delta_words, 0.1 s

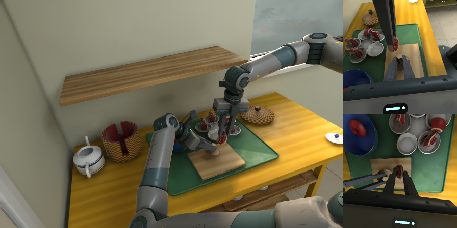R 167 584 737, -15 99 4, 98 14 15, 24. L 105 612 690, 65 70 29, 41 0 -91, 18. Base. Camera 697, -5 53 84, 99 10 0

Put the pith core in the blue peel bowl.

R left 4 down 10 away 63 tipaway 5 tipright 4 close 3 L left 24 up 35 away 19 tipnear 1 ccw 7 tipleft 1 close 5 B500500500
